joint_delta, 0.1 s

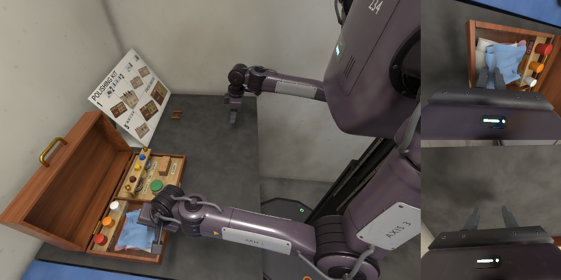R joints -16 -4 10 110 1 -89 -21, 383 -275 889, 9 1 -100, -16 99 -1, 50. L joints 4 12 -7 84 -12 -62 -64, 554 255 862, 42 6 -91, 90 8 42, 14. Torso joints 886. Base. Camera 301 431 1508, 18 -65 -74, -98 -21 -5

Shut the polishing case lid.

L493501501509500498501500 B500500500
